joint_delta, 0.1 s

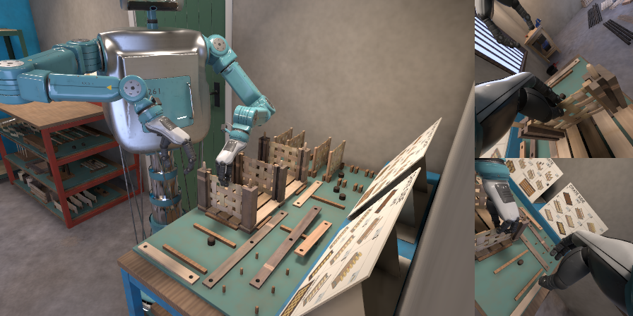R joints 88 43 -92 112 60 -57 42, 478 -101 279, 0 0 -100, 82 58 0, 50, tips 15 14 125, 21 79 126, 4 79 126. L joints 34 30 -46 107 48 -65 -10, 436 71 159, 5 -2 -100, -50 86 -5, 2, tips 15 -36 125, 24 -52 126, 7 -54 125. Torso joints 420. Base. Camera 1197 -357 655, -77 48 -43, 52 86 2

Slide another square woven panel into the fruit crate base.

R500500500500500500500499t500500500i500500500m500500500 L500500500500500500500503t500502499i500499500m500498499 B500500500
